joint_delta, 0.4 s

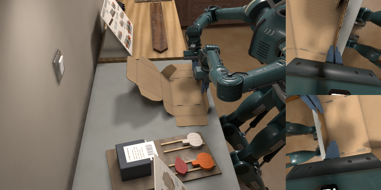R joints 62 49 -70 119 87 -70 -25, 382 -82 54, -1 50 -87, 100 0 -1, 0. L joints 89 25 -97 118 82 -84 3, 358 45 47, 7 0 -100, -100 0 -7, 3. Torso joints 343. Base. Camera 606 1173 927, 3 -78 -62, -100 0 -5

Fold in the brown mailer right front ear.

R510501509489519490489501 L498501499499500502495498 B500500500
